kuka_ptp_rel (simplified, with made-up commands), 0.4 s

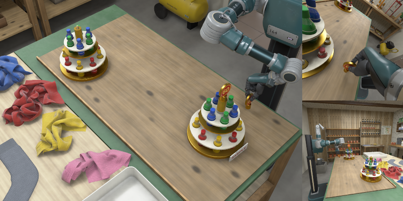R joints 97 1 -104 105 -81 112 26, 383 43 100, 17 -3 -98, -17 -99 0, 0, tips 15 38 125, 16 56 127, 6 44 68, -10 40 60, -21 40 55. Torso joints 617. Base. Camera 1436 346 1193, -53 -41 -74, -61 79 0

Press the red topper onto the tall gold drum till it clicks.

PTP_REL {A1 14.45, A2 11.88, A3 -10.03, A4 7.70, A5 3.09, A6 -8.84, A7 -10.74}
SET_middle({middle_x 0.0, middle_y 0.1, middle_z -3.2})
SET_ring({ring_x 0.0, ring_y 1.0, ring_z -1.2})
SET_little({little_x -0.4, little_y 1.1, little_z -2.2})
SET_torso({t1 -1.1})
